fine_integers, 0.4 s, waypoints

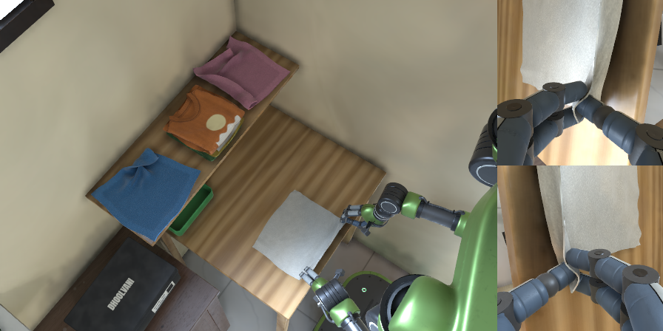R 341 -142 849, 69 26 -68, 70 0 71, 0, tips 0 -11 142, 12 -3 144, -12 -3 144. L 339 96 850, 69 -26 -68, -70 -1 -71, 0, tips 0 5 144, 12 -3 146, -12 -3 145. Base. Camera 204 497 2493, 29 -34 -90, -81 -58 -4
34144,-14229,84873,17163,19245,10050,0,0,-1093,14154,1151,-301,14358,-1151,-335,14405,33931,9647,84974,-17249,19134,-10036,0,0,523,14358,1151,-281,14562,-1152,-259,14548,0,0,0

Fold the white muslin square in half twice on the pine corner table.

37206,-14151,87299,17656,19637,9570,0,0,1139,12950,1152,-2098,13260,-1152,-2151,13274,36947,9695,87244,-17708,19507,-9565,0,0,-2202,12570,1152,1983,13226,-1152,1918,13270,5,-2,0
